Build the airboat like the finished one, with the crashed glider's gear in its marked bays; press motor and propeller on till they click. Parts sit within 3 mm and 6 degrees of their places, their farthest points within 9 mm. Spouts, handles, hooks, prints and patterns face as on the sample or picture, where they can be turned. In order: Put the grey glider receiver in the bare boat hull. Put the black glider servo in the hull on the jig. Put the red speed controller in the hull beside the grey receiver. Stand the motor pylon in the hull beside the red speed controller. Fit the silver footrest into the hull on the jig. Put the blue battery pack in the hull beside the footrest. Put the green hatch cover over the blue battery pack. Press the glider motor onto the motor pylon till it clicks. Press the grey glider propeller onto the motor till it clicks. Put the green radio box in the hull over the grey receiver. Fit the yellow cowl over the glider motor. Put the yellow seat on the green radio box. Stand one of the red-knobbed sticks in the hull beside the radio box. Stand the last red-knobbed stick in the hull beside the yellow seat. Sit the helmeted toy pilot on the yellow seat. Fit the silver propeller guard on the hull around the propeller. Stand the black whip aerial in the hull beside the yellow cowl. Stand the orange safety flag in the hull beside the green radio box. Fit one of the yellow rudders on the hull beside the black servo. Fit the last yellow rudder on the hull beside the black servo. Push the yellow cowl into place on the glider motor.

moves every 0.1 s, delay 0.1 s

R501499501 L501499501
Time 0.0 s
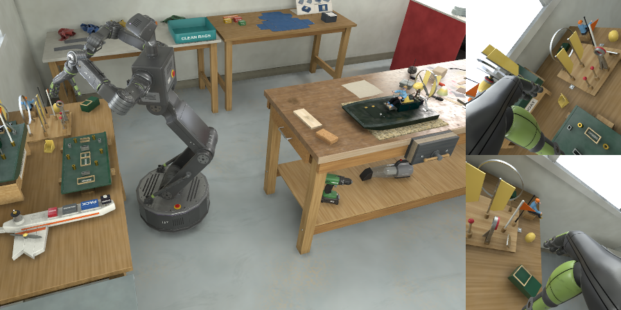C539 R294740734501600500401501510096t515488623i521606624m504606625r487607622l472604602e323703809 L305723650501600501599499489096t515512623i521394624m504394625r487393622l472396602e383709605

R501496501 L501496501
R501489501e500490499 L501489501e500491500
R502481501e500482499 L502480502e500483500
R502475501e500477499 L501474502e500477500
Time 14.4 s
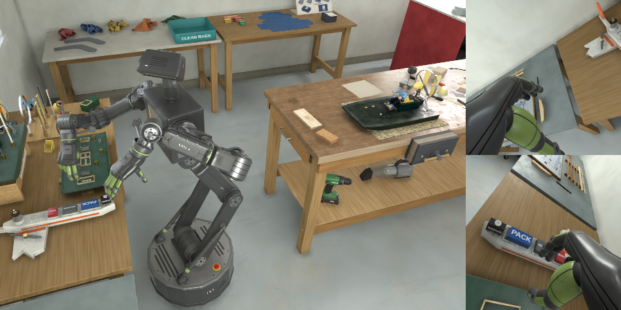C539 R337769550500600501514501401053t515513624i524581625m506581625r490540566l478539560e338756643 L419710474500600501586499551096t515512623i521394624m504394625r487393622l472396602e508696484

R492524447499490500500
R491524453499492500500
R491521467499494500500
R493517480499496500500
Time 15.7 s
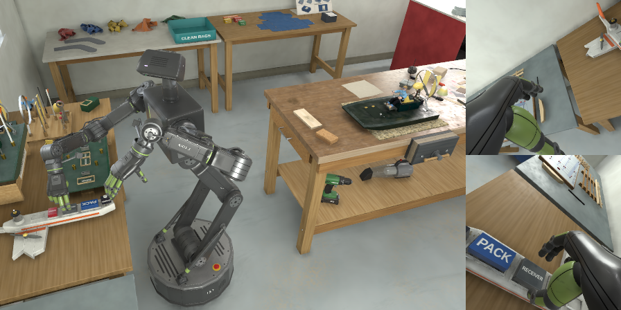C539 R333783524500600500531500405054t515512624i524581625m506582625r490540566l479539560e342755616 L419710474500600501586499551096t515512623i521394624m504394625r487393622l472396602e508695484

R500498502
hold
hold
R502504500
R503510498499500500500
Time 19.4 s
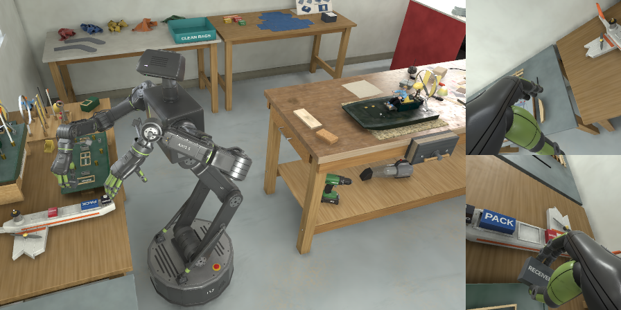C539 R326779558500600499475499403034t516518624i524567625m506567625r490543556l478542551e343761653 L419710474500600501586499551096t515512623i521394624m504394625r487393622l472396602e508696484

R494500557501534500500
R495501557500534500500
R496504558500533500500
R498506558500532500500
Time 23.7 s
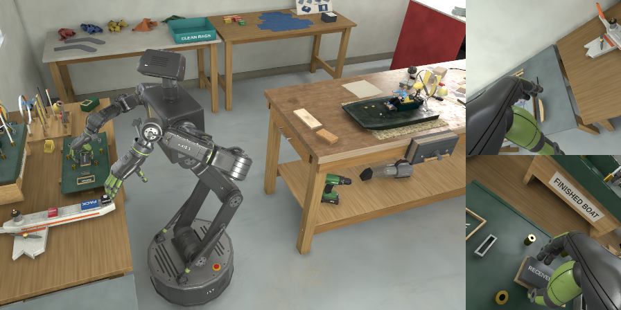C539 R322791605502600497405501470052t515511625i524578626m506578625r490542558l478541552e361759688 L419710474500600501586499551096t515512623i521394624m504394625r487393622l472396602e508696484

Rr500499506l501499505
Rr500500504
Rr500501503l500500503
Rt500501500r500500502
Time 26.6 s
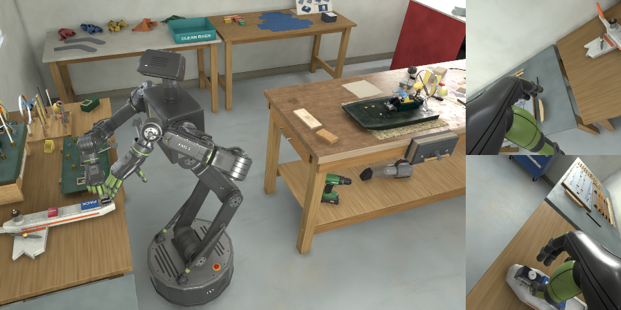C539 R368780537501600499537499407034t515522625i523571626m506571626r490540566l479539559e345764626 L419710474500600501586499551096t515512623i521394624m504394625r487393622l472396602e508695484

R501508502500502500500
R501513502500503500500
R501515502t500502500i500497500m500498500
R501514502500502500500t500506500i500493500m500495500
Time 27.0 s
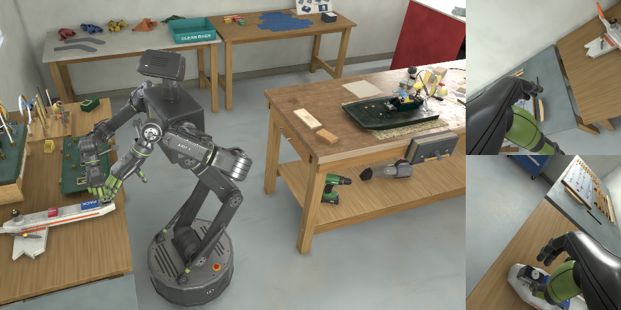C539 R368783537501600499535499406034t515522625i523571626m506571626r490540566l479539559e346765628 L419710474500600501586499551096t515512623i521394624m504394625r487393622l472396602e508695484

R501510502m500495500
R501506502t500505500i500493500m500494500
Rt500505500i500493500m500494500
Rt500505500i500493500m500494500
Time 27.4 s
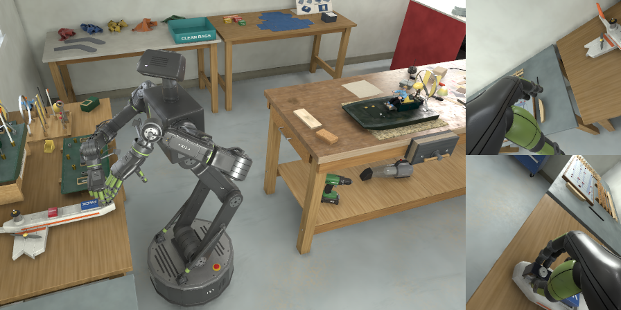C539 R369788537501600499533499406022t515528625i523564626m506566626r490540566l479539559e348767629 L419710474500600501586499551096t515512623i521394624m504394625r487393622l472396602e508695484

Rt499500500i500498500m500494500
Rt500505499i500495499m500498499
Rt501514496i499492497m500496497r500500498l500500498
Rt502522493i498490496m499493496r500500497
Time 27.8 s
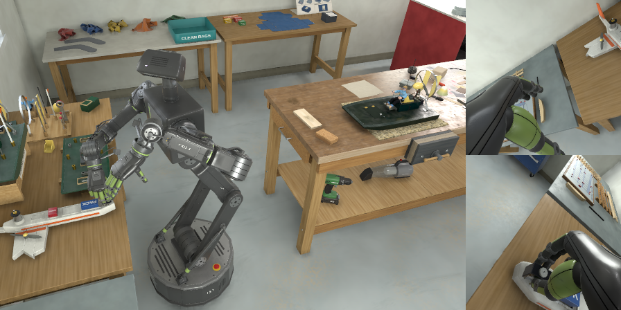C539 R369788537501600499533499406017t515528625i524559626m506561626r490540566l479539559e348767629 L419710474500600501586499551096t515512623i521394624m504394625r487393622l472396602e508695484

Rt503523492i498489496m499491496r500500497l501500497
Ri498488496m499490496r500500497
Rr500500497l501501498
Rr500500497l500500498
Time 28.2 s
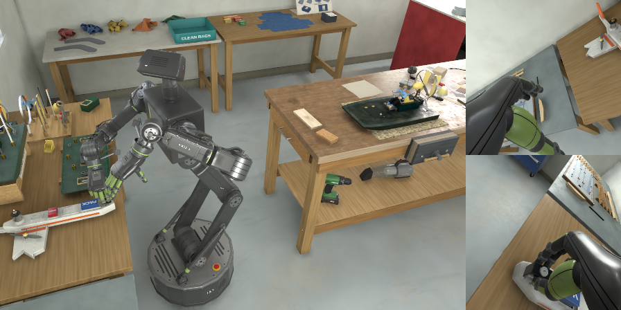C539 R369788537501600499533499406014t515531624i524560626m506561625r490540563l479539556e348767629 L419710474500600501586499551096t515512623i521394624m504394625r487393622l472396602e508695484

R501498501
Rr500500497l500500498
hold
Rr500501498l500501498
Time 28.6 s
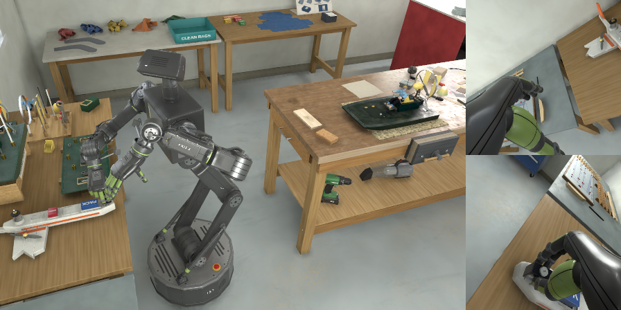C539 R369788537501600499533499406014t515531624i524560626m506561625r490540560l479540554e348767629 L419710474500600501586499551096t515512623i521394624m504394625r487393622l472396602e508695484

hold
R500497502
R498489505t503521493r499501499l500501499
R494482512
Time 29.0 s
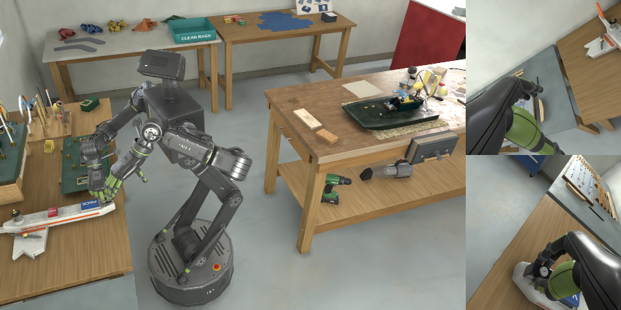C539 R369787537501600499533499406014t515531624i524560626m506561625r491541558l478541552e348767629 L419710474500600501586499551096t515512623i521394624m504394625r487393622l472396602e508695484

R486482528
R478485543r500501499
R473489553
R471492558
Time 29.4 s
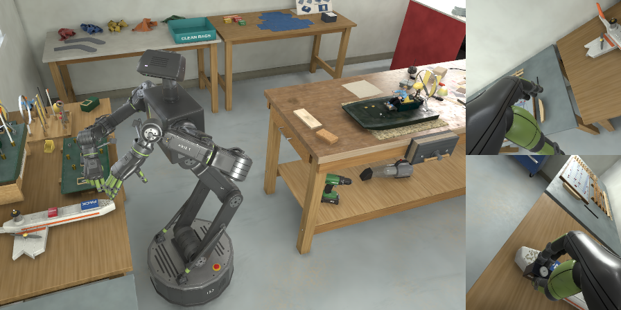C539 R362781550501600499533499406014t515531624i524560626m506561625r490542557l478541551e344764638 L419710473500600501586499551096t515512623i521394624m504394625r487393622l472396602e508695484

R470494559
R469496559501501500500
R469497558
R470497558
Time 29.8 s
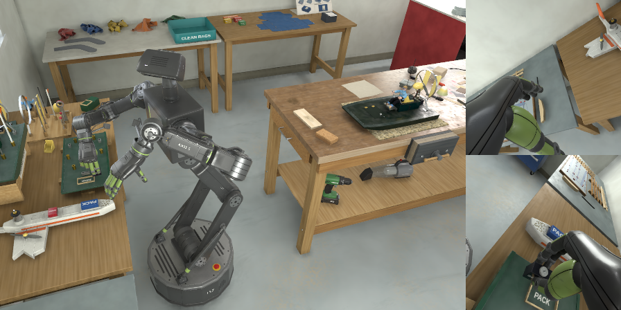C539 R348779575501600499532499405014t515531624i524560626m506561625r490542556l478541551e344758664 L419710474500600501586499551096t515512623i521394624m504394625r487393622l472396602e508696484

R470498559
R470498559
R470498559
R470499559501501500500
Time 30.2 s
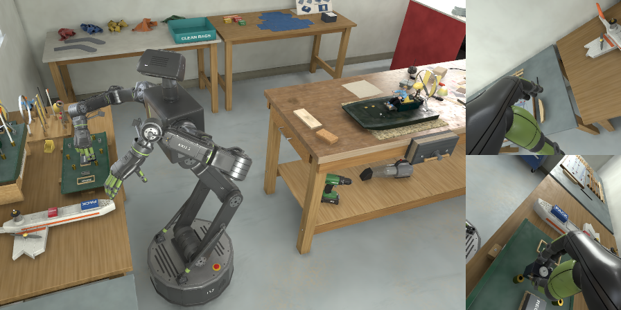C539 R335778600501600499532499405014t515531624i524560626m506561625r490542556l478541551e351747687 L419710474500600501586499551096t515512623i521394624m504394625r487393622l472396602e508696484

R470500559i497487495m500491496r500501499
R471500558
R471501558
R471503557
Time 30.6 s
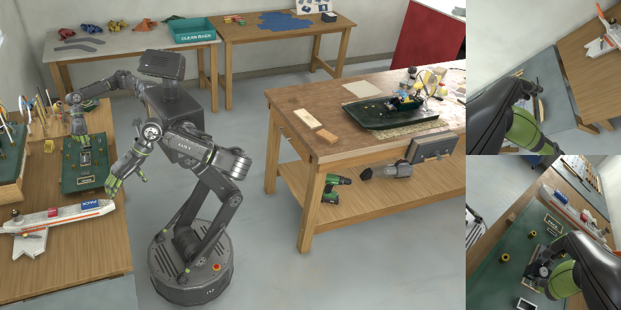C539 R321779628501600499530499405014t515531624i523560626m507561625r490543556l478541551e361727704 L419709474500600501586499551096t515512623i521394624m504394625r487393622l472396602e508696484

R472505554
R475507548
R483511535
R491512521
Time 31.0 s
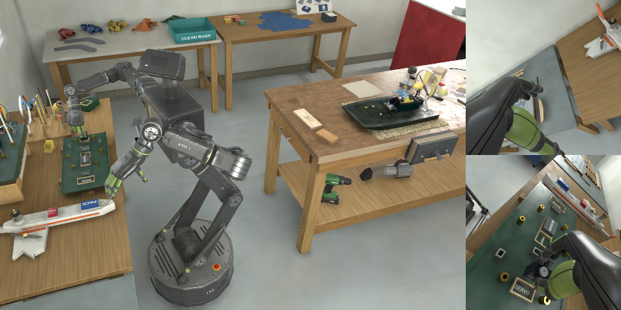C539 R310781646500600499530499405014t515531624i523559626m507561625r490543556l478541551e362721706 L419709474500600501586499551096t515512623i521394624m504394625r487393622l472396602e508696484

R497508509
hold
hold
hold
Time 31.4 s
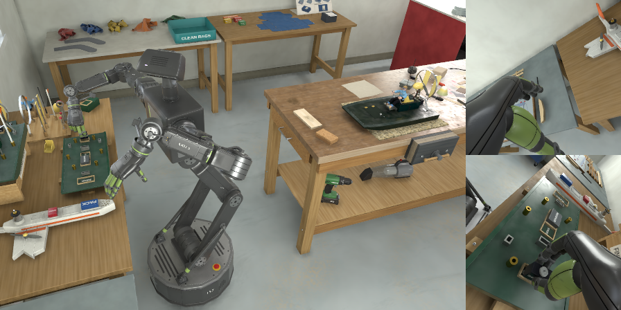C539 R309784650500600499530499405014t515531624i523560626m507561625r490543556l478541551e362722706 L419709474500600501586499551096t515512623i521394624m504394625r487393622l472396602e508696484

R500499500500501500500
R500499500
R500500499499501500500
R501501498499501499500
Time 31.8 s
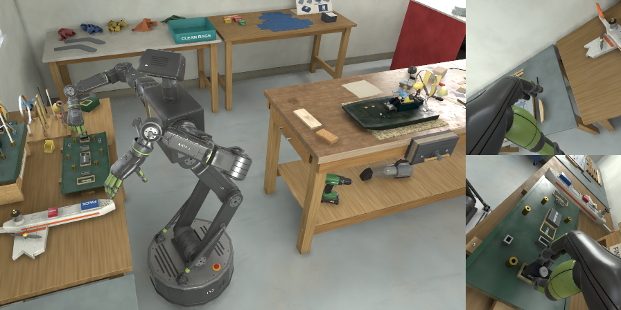C539 R309784650500600499530499404014t515531624i523559626m507561625r490543556l478541551e362722706 L419709474500600501586499551096t515512623i521394624m504394625r487393622l472396602e508696484

R501502499499502498500
R500502499498502499500
R500504499
R500504500500500500500
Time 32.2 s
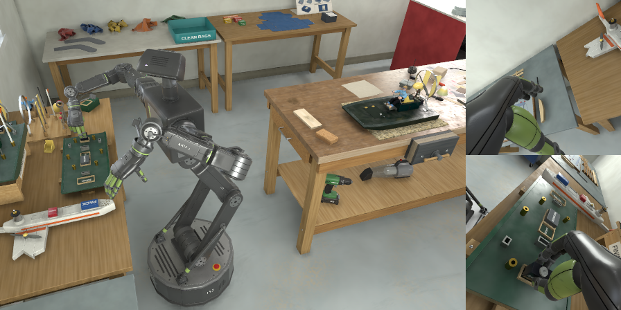C539 R309786650502600497527496404014t515531624i523559626m507561625r490543556l478541551e362723706 L419709474500600501586499551096t515512623i521394624m504394625r487393622l472396602e508696484

R501505500
R500505500
R500506500
R500505500
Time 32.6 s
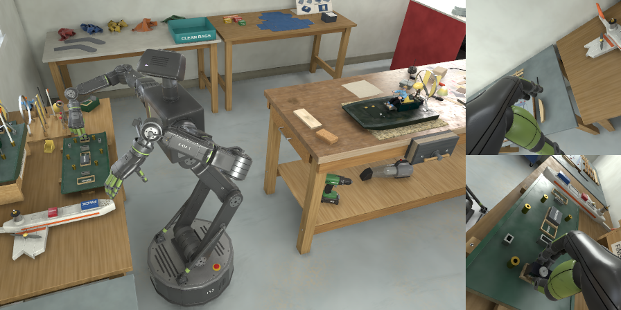C539 R309788649502600497527497404014t515531624i523560626m507561625r490543556l478541551e362725705 L419709474500600501586499551096t515512623i521394624m504394625r487393622l472396602e508696484

R501504500
R501499500
hold
hold
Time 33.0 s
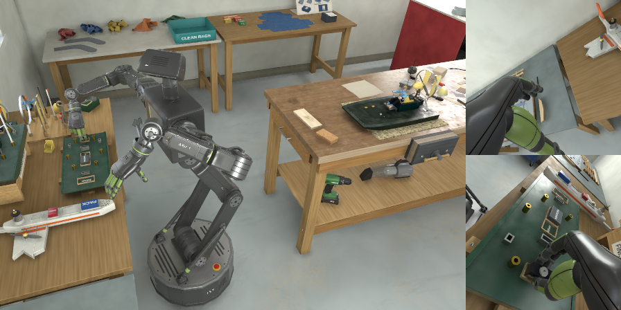C539 R309789649502600497527497404014t515531624i523559626m507561625r490543556l478541551e362725705 L419710474500600501586499551096t515512623i521394624m504394625r487393622l472396602e508696484

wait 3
Rt502515496i499491497m499494498
Rt501504499i500497499m500498499
Rt500499500i500501500m500501500
Rt500497500i499503500m500503500
Rt500495500i499506500m500505500r500500501
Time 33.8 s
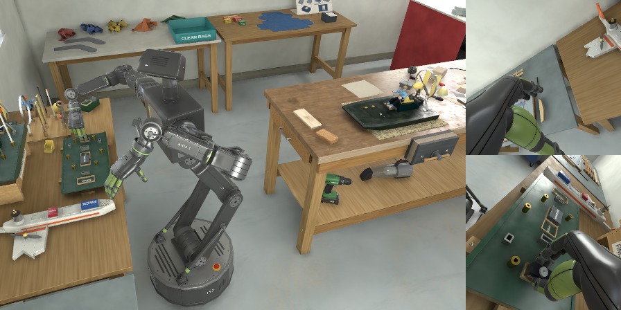C539 R309789649502600497527497404017t515529625i524560626m507562625r490543556l478541551e362725705 L419709474500600501586499551096t515512623i521394624m504394625r487393622l472396602e508696484

Rt500493500i500511499m500508500r500499502l500499504
Rt500497500i500507500m500505500r500498506l500499503
Ri501503500r500499504l501498506
Rl501499504
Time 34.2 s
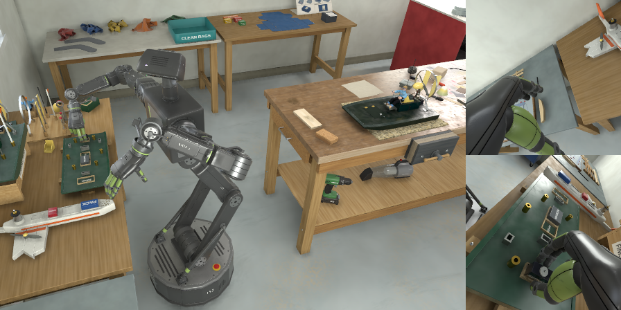C539 R309789649502600497527497404031t515523625i523570626m506569625r490542559l478541554e362725705 L419709474500600501586499551096t515512623i521394624m504394625r487393622l472396602e508696484

Rr500498503l501499504
Rr500498504l500500502
R500498500
R500495500t500494500i500506500m500507500r500500502l500500501
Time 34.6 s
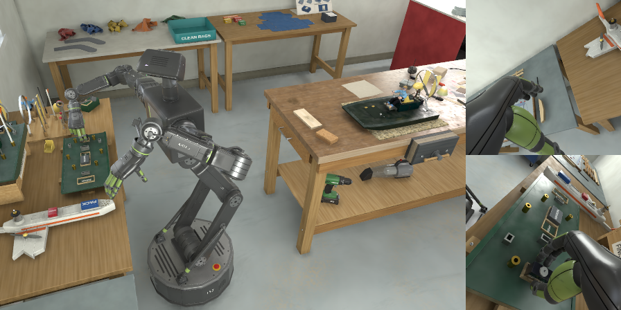C539 R309789649502600497527497404030t515524625i524570626m506569625r490539563l479539559e362725705 L419709474500600501586499551096t515512623i521394624m504394625r487393622l472396602e508696484

R500487500t500489500i500512500m500512500r500501501
R501479497r500501501
R502476483
R502477467
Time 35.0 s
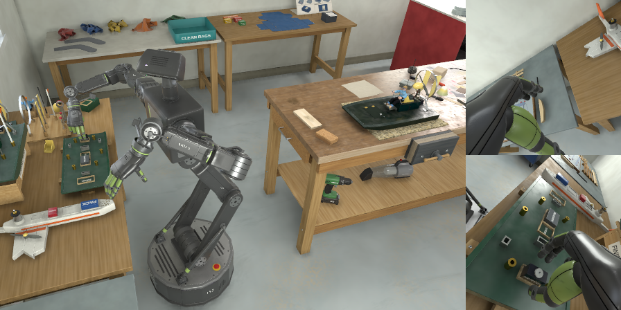C539 R309784649502600497527496404049t515515625i524580626m506579625r490540565l479539560e362723706 L419709474500600501586499551096t515512623i521394624m504394625r487393622l472396602e508696484

R502483451t500499500
R503489441
R503494437
R503495437
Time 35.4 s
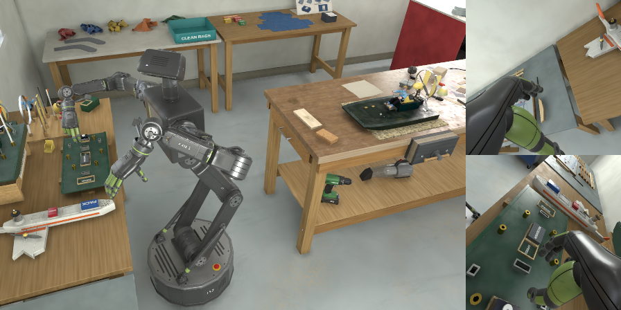C539 R310776627502600497528497404053t515513625i524581626m506581625r490540566l479539560e354740695 L419709474500600501586499551096t515512623i521394624m504394625r487393622l472396602e508696484

R504496437
R505497437500499501500
R505498438
R504498438e480510454
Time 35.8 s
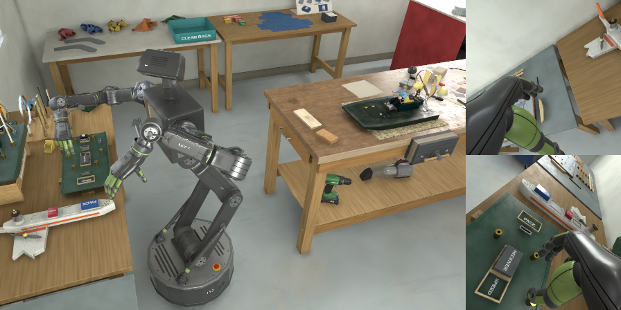C539 R311775603502600498529497404054t515512625i524581626m506581625r490540566l479539560e346747681 L419710474500600501586499551096t515512623i521394624m504394625r487393622l472396602e508695484

R504499438
R504499438
R505499439499499501500
R505500439
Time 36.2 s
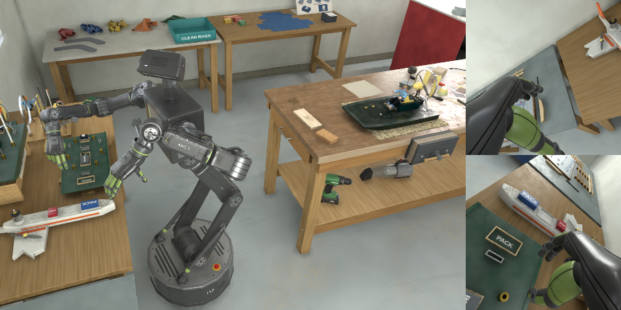C539 R313775576502600498529498404054t515512625i524581626m506581625r490540566l479539560e338751659 L419710474500600501586499551096t515512623i521394624m504394625r487393622l472396602e508695484

R505500439
R504501438
R504502438
R504504440500499500500
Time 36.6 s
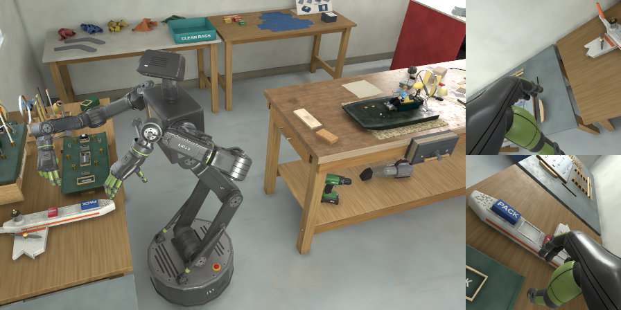C539 R314775549502600498530498405054t515512625i524581626m506581625r490540566l479539560e336750635 L419710474500600501586499551096t515512623i521394624m504394625r487393622l472396602e508696484

R504506444
R504508452
R503511466499500501500
R501511480
